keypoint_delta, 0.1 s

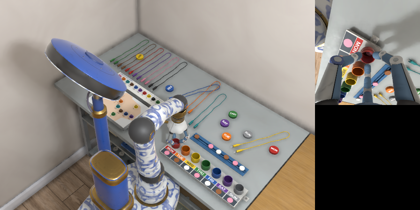R 112 1426 1127, 0 100 -1, 68 0 73, 31, tips 0 -24 147, 20 11 147, -21 12 147. Base. Camera 1487, 1 73 69, 100 -2 0

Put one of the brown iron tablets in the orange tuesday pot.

R500500500497500497503500503t500498500i502502500m498501500 B500500500
